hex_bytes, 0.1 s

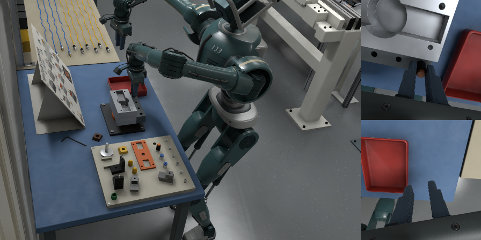R -145 991 1641, -1 100 -1, -60 0 80, 24. L -55 1079 1417, 1 100 0, -35 0 94, 15. Base. Camera 1155, 9 65 76, 99 -13 0

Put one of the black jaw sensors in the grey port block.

800800800800800800C84801800811800800800FFF800800800
